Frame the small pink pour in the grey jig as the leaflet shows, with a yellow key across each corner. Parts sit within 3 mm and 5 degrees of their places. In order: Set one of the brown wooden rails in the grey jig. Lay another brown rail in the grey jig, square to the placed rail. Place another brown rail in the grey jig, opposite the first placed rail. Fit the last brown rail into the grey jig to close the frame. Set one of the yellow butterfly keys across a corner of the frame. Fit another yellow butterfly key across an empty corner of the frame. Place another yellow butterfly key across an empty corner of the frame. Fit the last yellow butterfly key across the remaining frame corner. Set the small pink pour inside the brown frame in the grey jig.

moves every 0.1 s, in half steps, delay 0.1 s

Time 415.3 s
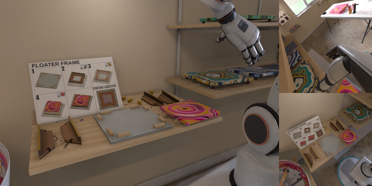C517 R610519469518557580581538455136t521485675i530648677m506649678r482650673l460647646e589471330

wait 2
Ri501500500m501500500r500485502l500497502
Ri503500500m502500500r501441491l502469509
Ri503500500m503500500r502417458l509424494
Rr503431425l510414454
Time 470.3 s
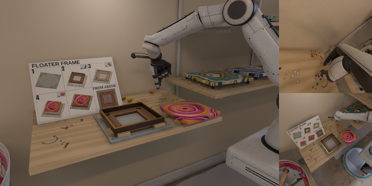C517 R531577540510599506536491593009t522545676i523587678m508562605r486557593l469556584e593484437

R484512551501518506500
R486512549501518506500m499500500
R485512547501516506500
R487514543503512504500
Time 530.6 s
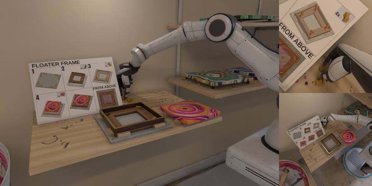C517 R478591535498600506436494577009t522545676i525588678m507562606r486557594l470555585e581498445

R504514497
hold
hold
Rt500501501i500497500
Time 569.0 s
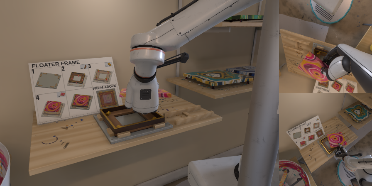C517 R506558432493521597500598479008t524555674i533585677m509585676r486561579l469559572e597467359

B491539478
B493533482
B495524486
B496517490
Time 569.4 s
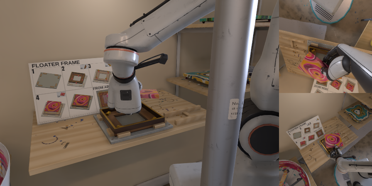C517 R495558431499521598499598479008t524555674i533585677m509585676r486561579l469559572e581467352

B497509495
hold
hold
hold
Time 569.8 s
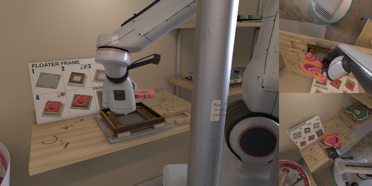C517 R492558431501521598498598479008t524555674i533585677m509585676r486561579l469559572e577467350

hold
R494496503500504500500
R487494508500510500500
R478492514500518500500
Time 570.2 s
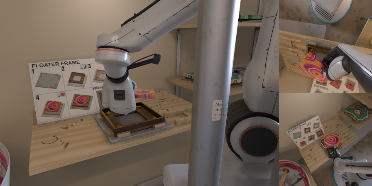C517 R492558432502522598498598478008t524555674i533585677m509585676r486561579l469559572e576467351

R472492517498524500500
R469490519498530500500
R467490522498534502500
R467494522500534502500
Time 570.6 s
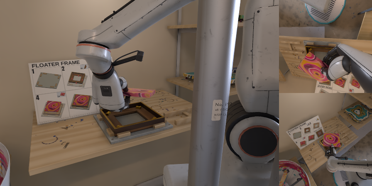C517 R487556435519524595494597477008t524555674i533585677m509585676r486561579l469559572e561467355

R469496521500534500500
R469498521498534500500
R469498521498534500500
R469500521500534500500t503531486m499489496
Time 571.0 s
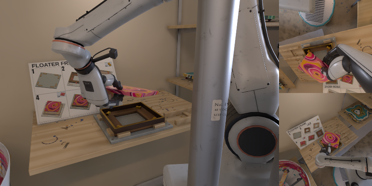C517 R480556439544526586487597477008t524555674i533585677m509585676r486561579l469559572e543470361

R469502521500534500500
R471506521498534500500
R471508521498534500500
R471512523500534500500
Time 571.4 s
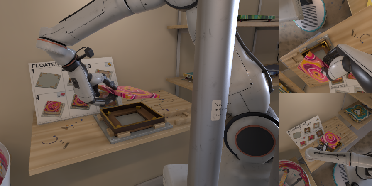C517 R475557443565528571481596479008t524556674i533585678m509585677r486561579l469559572e527478369

R473516523500532500500
R479520520500528500500
R486522514500522500500
R493522507500516500500
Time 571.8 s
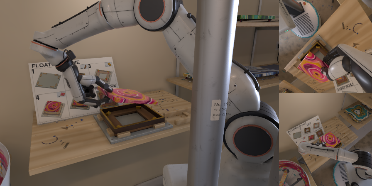C517 R469560447580530552475595483008t524556674i533585678m509585677r486561579l469559572e514488378

R498518502500508500500
R500510500
R502502500502500500500
hold
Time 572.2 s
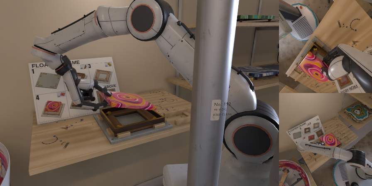C517 R468565448584531545474595484008t524556674i533585678m509585677r486561579l469559572e511493382

hold
hold
R501506494
R500516490502500500500
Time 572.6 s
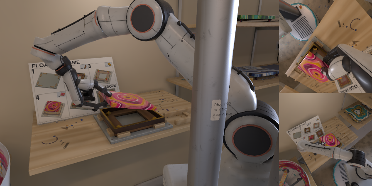C517 R468565448584530545474595485008t524556674i533585678m509585677r486561579l469559572e511493381

R501522492
R501524496
R502524500
R502524500
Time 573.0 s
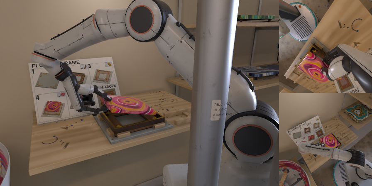C517 R468570446584530545474595485008t524556674i533585678m509585677r486561579l469559572e510493381

R502518498
R501514496
R499510496
R495508497t502523491i498489497m500491497
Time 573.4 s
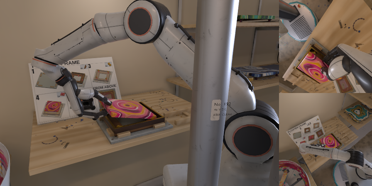C517 R468575446584530545474595485008t524556674i533586678m509585677r486561579l469559572e509494382

R493506497t501508497i499496499m500497499
R495504497t500499500i500501500m500501500
R500500498497502507500
R504494499492502515500
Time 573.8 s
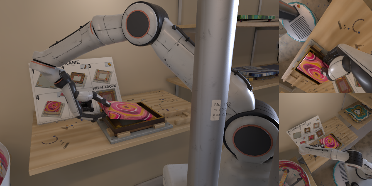C517 R466576446584531545473595485012t524553675i533587678m509587677r486561579l469559572e508496382

R509490503488502524500t500501499m500500499
R509492505485502531500t500498499i500502499m500502499
R511494504485504533500t499487501i500509500m500509500r500500504l501498505
R511496504485504533500t498488502i500506500m500506501r500499505
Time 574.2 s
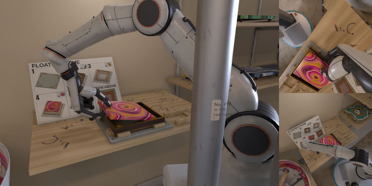C517 R467576446577549540457587477016t524552674i533590678m509590677r486561579l469559572e515490382

R513498504483504533500t498486502i500510500m500510501l501498508
R513500504483504533500t498493501m500507500r500496506
R513500504485502533500t499492500i500510499m500510499r500497506l500500504
R513502504485500531500t499496501m500503500r500499503l500500502
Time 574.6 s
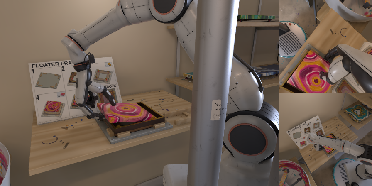C517 R468578447564570531437572469043t522537676i533601678m509602678r486557587l469556580e525483382

R513506504486500529500t500495500i500507499m500502500r500500503l500500502
R511508504490502524500t500496500i500504500m500499500r500500503l500500502
R506508501493502517500t500497500m500499500l501500502
R504510501495500509500i500498501m500498500r500500503l501499501
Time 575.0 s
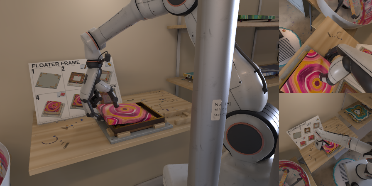C517 R469580447550583524425556464055t521531676i533610677m509605678r486557592l469557583e533479382

R502512498i500495501l501499501
R500512498503500495500i500494500m500498500
R499512496505500493500i500495500
R497510496503500493500i500496500
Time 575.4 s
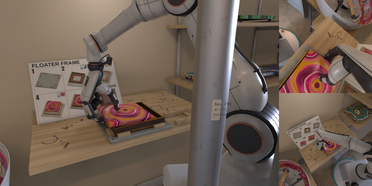C517 R469583447550583524425556464053t521530677i533605678m509603678r486557594l470556584e533479383

R497506496i500497500
R495500495
R489494492502500500500i501500500m500501500
R482486489i500501500
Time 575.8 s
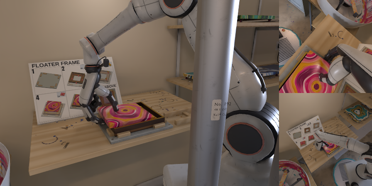C517 R468584447552582525427558464051t521530677i533602678m509603678r486557594l470556584e531480383

R486478490502500498500
R493472495
R500476498
R504484501
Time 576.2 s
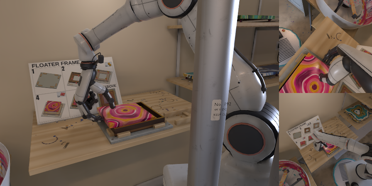C517 R465580445553581526427559465052t521530677i533603678m509603678r486557594l470556584e530480382

R506490501
hold
hold
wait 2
R504498497502498500500
